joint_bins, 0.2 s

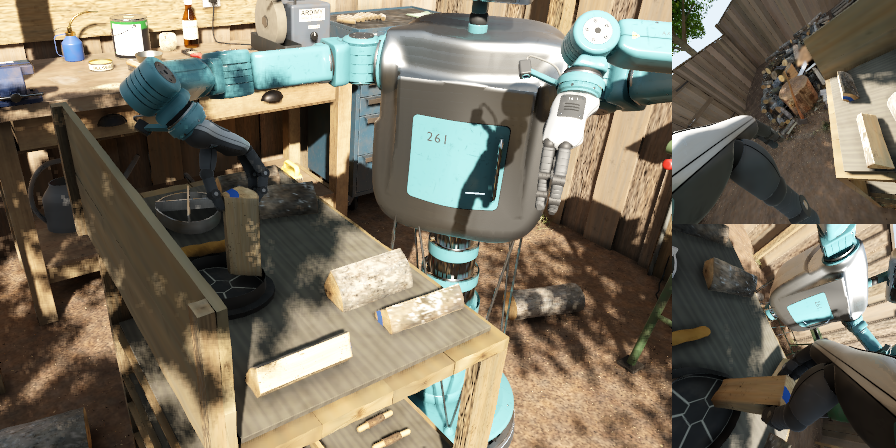R joints 96 45 -75 58 124 -108 -131, 535 -293 180, 24 33 -91, -83 56 -2, 43, tips 15 16 124, 21 73 125, 4 76 126. L joints 129 53 -96 130 80 -84 78, 443 185 253, 0 0 -100, -100 0 0, 96, tips 15 12 123, 21 -106 124, 4 -106 125. Torso joints 282. Base. Camera 1310 173 620, -82 -31 -48, -36 93 2

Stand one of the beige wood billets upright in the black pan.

126 130 123 131 130 134 125 74 127 129 128 128 128 128 128 128 128 127 128 128 128 127 128 128 255 128 128 128 128 128 128 128 128 128 129 128 128 128
